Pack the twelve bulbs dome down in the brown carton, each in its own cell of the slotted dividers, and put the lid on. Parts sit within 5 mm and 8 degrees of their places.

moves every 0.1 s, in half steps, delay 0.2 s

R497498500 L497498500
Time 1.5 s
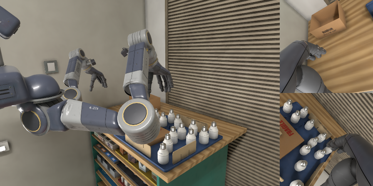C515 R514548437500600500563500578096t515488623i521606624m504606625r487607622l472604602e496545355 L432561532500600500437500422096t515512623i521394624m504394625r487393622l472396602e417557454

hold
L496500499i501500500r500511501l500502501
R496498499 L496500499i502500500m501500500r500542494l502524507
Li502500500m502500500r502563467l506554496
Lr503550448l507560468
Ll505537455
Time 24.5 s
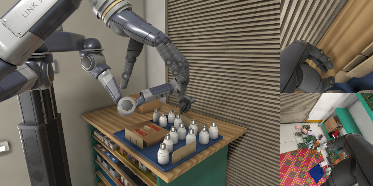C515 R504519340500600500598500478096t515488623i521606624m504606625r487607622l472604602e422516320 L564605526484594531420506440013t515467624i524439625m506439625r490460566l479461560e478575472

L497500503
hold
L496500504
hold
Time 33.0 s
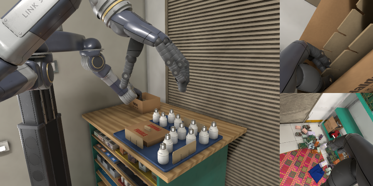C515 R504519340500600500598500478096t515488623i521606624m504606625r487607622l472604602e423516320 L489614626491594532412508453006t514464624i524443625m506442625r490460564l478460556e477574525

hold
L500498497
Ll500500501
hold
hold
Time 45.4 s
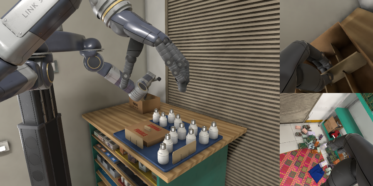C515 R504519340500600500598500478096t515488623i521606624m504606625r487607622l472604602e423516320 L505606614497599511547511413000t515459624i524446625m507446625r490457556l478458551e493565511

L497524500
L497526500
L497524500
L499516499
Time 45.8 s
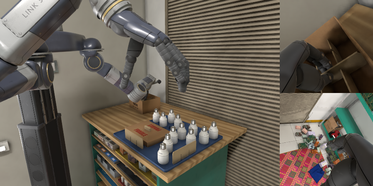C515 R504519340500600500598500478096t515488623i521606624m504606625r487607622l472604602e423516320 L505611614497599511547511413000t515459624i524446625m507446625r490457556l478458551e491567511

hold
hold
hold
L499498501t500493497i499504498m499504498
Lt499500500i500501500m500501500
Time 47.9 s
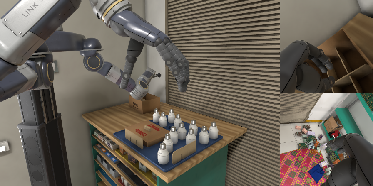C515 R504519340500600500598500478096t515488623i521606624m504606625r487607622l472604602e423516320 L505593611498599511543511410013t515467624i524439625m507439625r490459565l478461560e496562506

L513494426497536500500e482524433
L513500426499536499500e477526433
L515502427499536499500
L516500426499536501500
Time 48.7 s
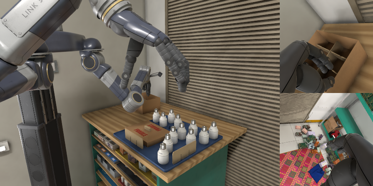C515 R504519340500600500598500478096t515488623i521606624m504606625r487607622l472604602e423516320 L513588578503599510491510401013t515467624i524439625m507439625r490460566l478461560e483574481

L515500427499536501500
L515500427497536500500e453518471
L516500426497536500500e453516477
L516500426497536500500e452518484
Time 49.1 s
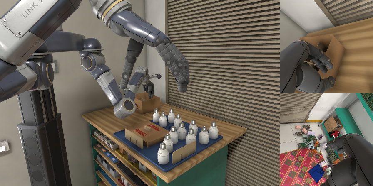C515 R504519340500600500598500478096t515488623i521606624m504606625r487607622l472604602e423516320 L516588562505599509464510407013t515467624i524439625m507439625r490460566l478461560e472580474

L515502427499536501500e453518490
L516500428499536501500e456516492
L516500428497536500500e459516495
L515500427497538500500e460514499
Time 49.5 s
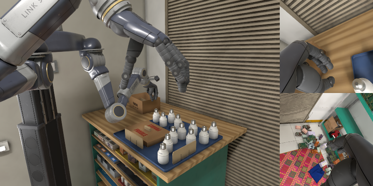C515 R504519340500600500598500478096t515488623i521606624m504606625r487607622l472604602e423516320 L520588545506600507440509421013t515467624i524439625m507439625r490460566l478461560e460584471

L515500427500538500500e463512502
L516500428500536500500
L516500428499536501500
L516500426497536500500
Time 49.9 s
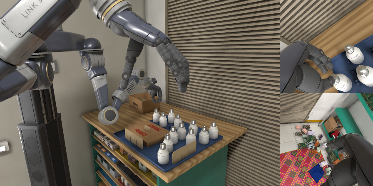C515 R504519340500600500598500478096t515488623i521606624m504606625r487607622l472604602e423516320 L524588528508600505420509441013t515467624i524439625m507439625r490460566l478461560e452587472

L516500426497536500500
L515500427499536501500
L516500428500536500500
L517500427500538500500
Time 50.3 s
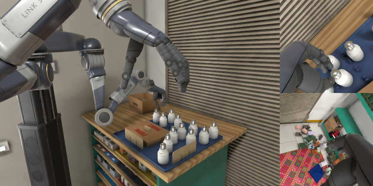C515 R504519340500600500598500478096t515488623i521606624m504606625r487607622l472604602e423516320 L528588511508600502407508465013t515467624i524439625m507439625r490460566l478461560e448588473

L517500427499538501500
L516500428499536501500e506492484
L515500427500536500500e506492481
L515498427499536499500
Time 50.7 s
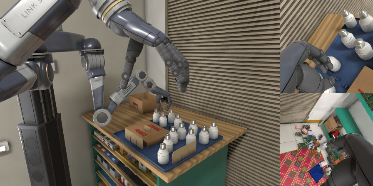C515 R504519340500600500598500478096t515488623i521606624m504606625r487607622l472604602e423516320 L532588495507600500401507492013t515467624i524439625m507439625r490460566l478461560e448587472

L515498427499536499500
L516498428500536500500
L516500428499536501500
L517500427499536501500
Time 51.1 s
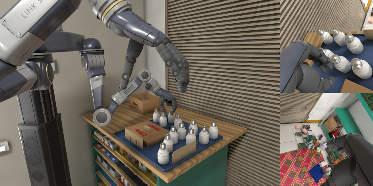C515 R504519340500600500598500478096t515488623i521606624m504606625r487607622l472604602e423516320 L535588478507600498402507520013t515467624i524439625m507439625r490460566l478461560e450586468

L517500427500536500500
L516500428500536500500e521482476
L516498428500536500500e523480475
L515498427499536499500e524480479
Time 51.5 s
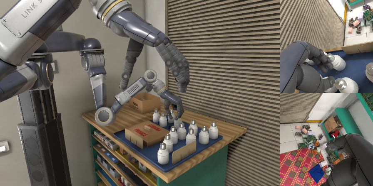C515 R504519340500600500598500478096t515488623i521606624m504606625r487607622l472604602e423516320 L539589461505600497411506546013t515467624i524439625m507439625r490460566l478461560e455583464

L516500428499536499500e526480480
L516502428500536500500
L514520434500532500500
L511552448499526499500
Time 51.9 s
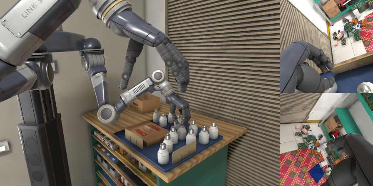C515 R504519340500600500598500478096t515488623i521606624m504606625r487607622l472604602e423516320 L543589445504600496428506569013t515467624i524439625m507439625r490460566l478461560e460578459

L507568468499518499500
L501566490
L497546500
L496520504
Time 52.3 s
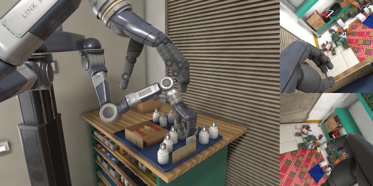C515 R504519340500600500598500478096t515488623i521606624m504606625r487607622l472604602e423516320 L546600434503600496441505580013t515467624i524439625m507439625r490460566l478461560e460579461

L497502503
hold
hold
hold
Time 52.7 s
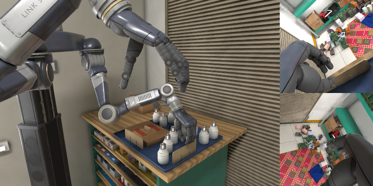C515 R504519340500600500598500478096t515488623i521606624m504606625r487607622l472604602e423516320 L545604434504600495440506580013t515467624i524439625m507439625r490460566l478461560e459580462

hold
L497498506
hold
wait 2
L497518503
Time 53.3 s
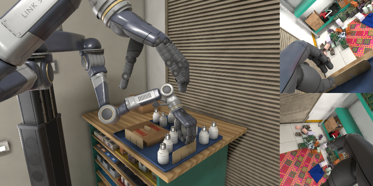C515 R504519340500600500598500478096t515488623i521606624m504606625r487607622l472604602e423516320 L545604435504600495440506580013t515467624i524439625m507439625r490460566l478461560e459581462

L497536503e489506503
L497540503
L497534503
L497520503
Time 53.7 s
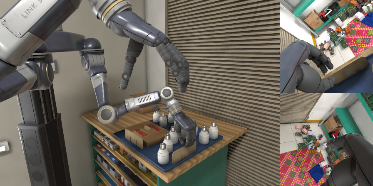C515 R504519340500600500598500478096t515488623i521606624m504606625r487607622l472604602e423516320 L545610435503600495440506580013t515467624i524439625m507439625r490460566l478461560e457582463

hold
hold
Lt500497500i500504500m500504500
Lt500496500i500505500m500505500
Li500505500m500505500
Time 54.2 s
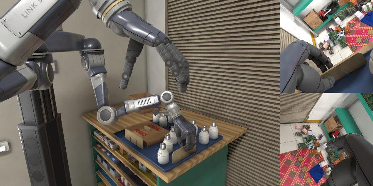C515 R504519340500600500598500478096t515488623i521606624m504606625r487607622l472604602e423516320 L545613435504600495440506580012t515467624i524440625m507440625r490460566l478461560e456582464

Lt500496500i500505500m500505500
Li500505500m500505500
Lt500496500i500505500m500504500
Lt501497499i500502499m499501499
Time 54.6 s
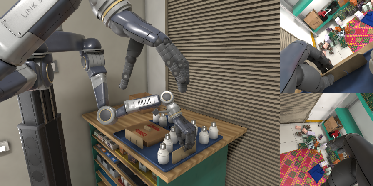C515 R504519340500600500598500478096t515488623i521606624m504606625r487607622l472604602e423516320 L545613435504600495440506580001t515463624i524446626m507446626r490460566l478461560e456582464

Lt501490497i499504498m499503498r500500498l501500498
Lt502484494i498506497m499506496r500500497
Lt502484494i498507497m499508496r500500497l501500497
Lt502484494i498509497m499509496r500500497
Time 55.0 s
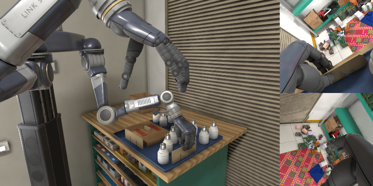C515 R504519340500600500598500478096t515488623i521606624m504606625r487607622l472604602e423516320 L545613435504600495440506580000t515461624i524447625m506447625r490460564l479461558e456582464

Lr500500497l501500497
L499494501r500500497
L499472501r500500497l500500498
L500446503r500499497l500500498
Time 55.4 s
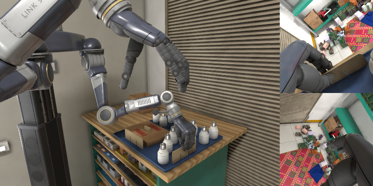C515 R504519340500600500598500478096t515488623i521606624m504606625r487607622l472604602e423516320 L545613435504600495440506580000t515461624i524448626m505448625r490460560l479461555e456582464

L500418503
L497400503i497508496r500499498l500499498e531470469
L496392504500498500500e536464466
L495398514500496500500e537464471
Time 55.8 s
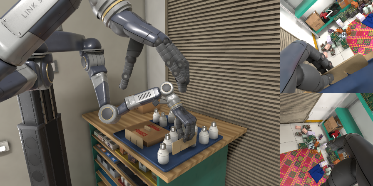C515 R504519340500600500598500478096t515488623i521606624m504606625r487607622l472604602e423516320 L545596435504600495440506580000t515461624i524448626m505448625r490459557l479461553e461578460

L488426543500484500500r499499499l500499499
L480458573499470501500
L476484589500464503500
L477496592501464501500
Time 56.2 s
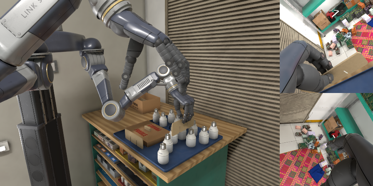C515 R504519340500600500598500478096t515488623i521606624m504606625r487607622l472604602e423516320 L543580443505600495431507572000t514461624i523448625m505448625r490458556l478459551e464575457

L477502592500462500500
L476502589500462500500e480518517
L476502589501464501500e484514512
L476502589501464501500e487512515
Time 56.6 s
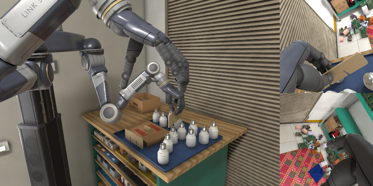C515 R504519340500600500598500478096t515488623i521606624m504606625r487607622l472604602e423516320 L538580463506600497413507549000t514461624i523448625m505448625r490458556l478459551e460580462

L475502591500462500500e490514518
L475502591500462500500e492512517
L477502592501464501500e497508516
L478502590500464500500e501506514
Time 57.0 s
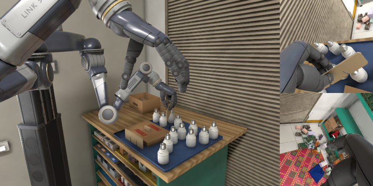C515 R504519340500600500598500478096t515488623i521606624m504606625r487607622l472604602e423516320 L533580483506600498403506523000t514461624i523448625m505448625r490458556l478459551e457583465

L476502589500462500500
L476502589501462501500t501484494r500499500l500499500
L476500589500464500500
L477500592500464500500
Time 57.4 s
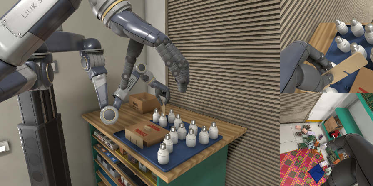C515 R504519340500600500598500478096t515488623i521606624m504606625r487607622l472604602e423516320 L528580502506600500400506494000t514461624i523448625m505448625r490458556l478459551e458584469

L478502590500462500500
L476502589501462501500e522494506
L476502589501464501500e527490506
L476502589501464499500e530490508
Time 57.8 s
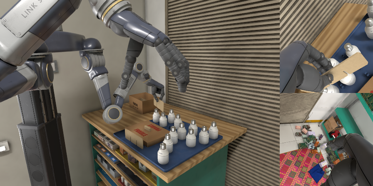C515 R504519340500600500598500478096t515488623i521606624m504606625r487607622l472604602e423516320 L523581522505600502406506467000t514461624i523448625m505448625r490457556l478458551e462583471

L475502591501462499500
L476500589500462500500
L476500589501462501500
L478502590501464501500
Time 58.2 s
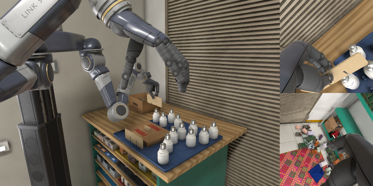C515 R504519340500600500598500478096t515488623i521606624m504606625r487607622l472604602e423516320 L518581541505600503419506442000t514461624i523448625m505448625r490457556l478458551e470581474

L476502589500464500500
L475502591501462499500
L476502589503462500500
L476500589501462501500e543474533
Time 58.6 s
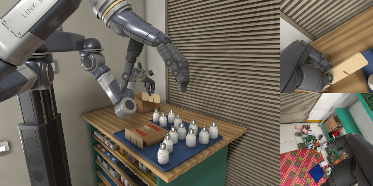C515 R504519340500600500598500478096t515488623i521606624m504606625r487607622l472604602e423516320 L514582561504600504439506421000t514461624i523448625m505448625r490457556l478458551e479577480

L476500589500462500500e543472536
L476502589501464499500e538474542
L476502589503464500500
L478500588501462501500
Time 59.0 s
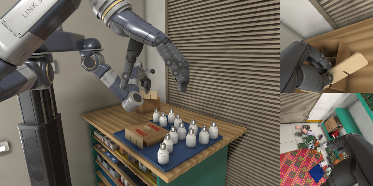C515 R504519340500600500598500478096t515488623i521606624m504606625r487607622l472604602e423516320 L509582580502600505463506407000t514461624i523448625m505448625r490457556l478458551e488571489

L478500588500462500500
L476502589501462499500
L476502589503462500500
L478502588503464500500
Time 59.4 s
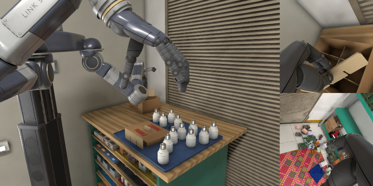C515 R504519340500600500598500478096t515488623i521606624m504606625r487607622l472604602e423516320 L504582600501600505491505401000t514461624i523448625m505448625r490457556l478458551e495565502

L479500586501464499500
L479502583500466500500
L482500570501470501500
L486500552503478500500
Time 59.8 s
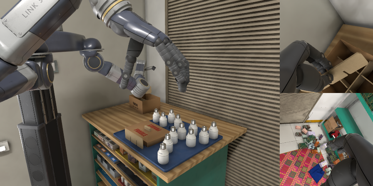C515 R504519340500600500598500478096t515488623i521606624m504606625r487607622l472604602e423516320 L499583619499600505518505402000t514461624i523448625m505448625r490457556l478458551e497558517

L492498527503488500500e501484520
L496500507
hold
Lt500484494m500509495
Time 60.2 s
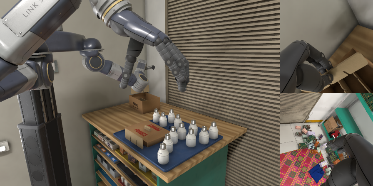C515 R504518340500600500598500478096t515488623i521606624m504606625r487607622l472604602e423516320 L497583626498600506529506404000t514461624i523448625m505448625r490457556l478458551e497554523

hold
hold
L499500499
L500500497
hold
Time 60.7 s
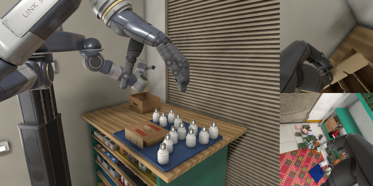C515 R504519340500600500598500478096t515488623i521606624m504606625r487607622l472604602e423516320 L497583626498600506528507404000t514461624i523448625m505448625r490457556l478458551e496554523

hold
hold
L499514501501498501500
L497532503504498504500
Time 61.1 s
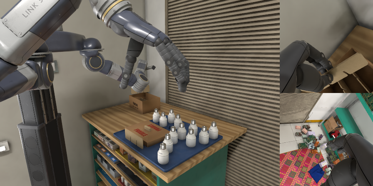C515 R504519340500600500598500478096t515488623i521606624m504606625r487607622l472604602e423516320 L498583626498600506528507404000t514461624i523448625m505448625r490457556l478458551e496555523

L499538501504496501500
L500536500503492500500
L499532501500482500500
L497528500500472500500
